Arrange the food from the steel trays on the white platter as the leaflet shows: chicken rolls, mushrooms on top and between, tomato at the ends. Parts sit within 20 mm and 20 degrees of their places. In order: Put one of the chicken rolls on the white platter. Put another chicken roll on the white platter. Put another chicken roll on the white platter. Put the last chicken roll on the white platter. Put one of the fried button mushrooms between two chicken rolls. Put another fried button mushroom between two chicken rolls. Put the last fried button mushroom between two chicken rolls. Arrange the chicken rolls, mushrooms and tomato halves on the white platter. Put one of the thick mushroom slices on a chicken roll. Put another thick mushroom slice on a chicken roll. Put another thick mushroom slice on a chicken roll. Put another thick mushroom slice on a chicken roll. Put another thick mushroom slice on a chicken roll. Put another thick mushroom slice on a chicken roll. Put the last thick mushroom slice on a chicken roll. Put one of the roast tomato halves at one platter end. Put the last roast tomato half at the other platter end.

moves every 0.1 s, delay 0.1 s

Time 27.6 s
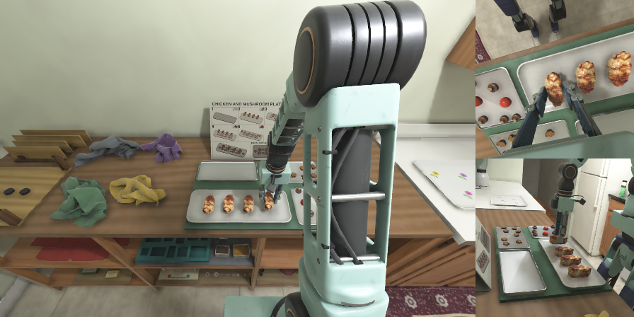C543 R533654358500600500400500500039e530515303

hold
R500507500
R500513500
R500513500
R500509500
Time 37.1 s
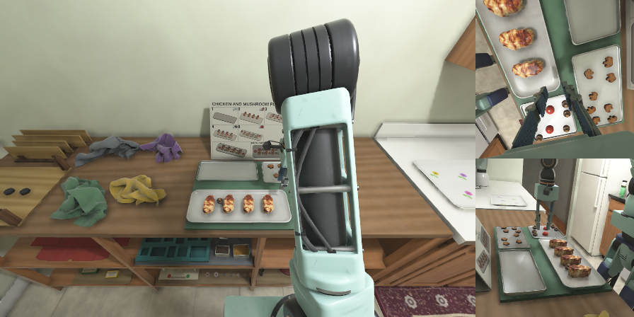C543 R551646374499600499500501600036e523520310

R547516507
R527521504
R511516502
R503508500
R500503500
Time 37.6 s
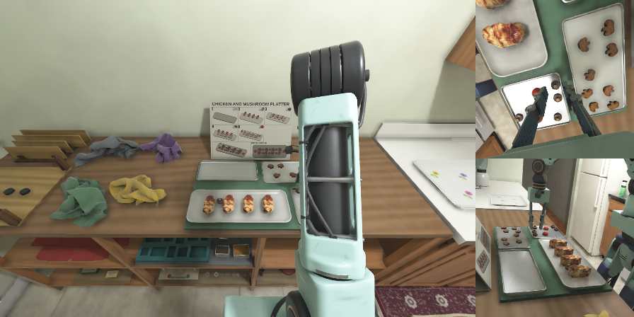C543 R569654376500600499500501600036e534527319

hold
hold
hold
R500509500
R501517500
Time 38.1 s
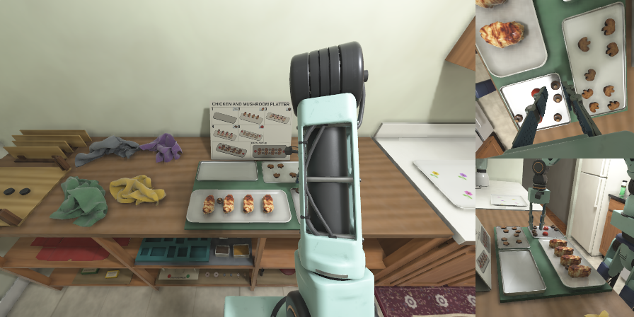C543 R569655376500600500500500600036e534527320

R501517500
R500512500
R499507500
R500504501
R500502500
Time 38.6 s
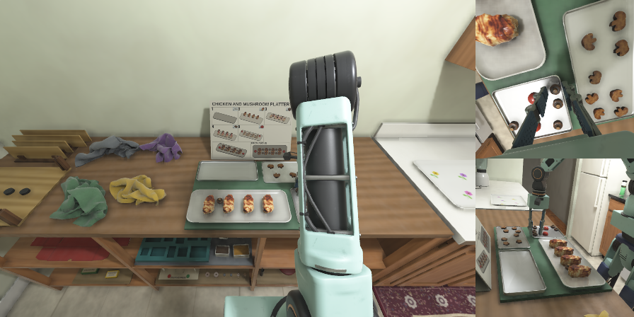C543 R569662376500600500500500600036e534531323

hold
R500500500500500500486
hold
hold
hold
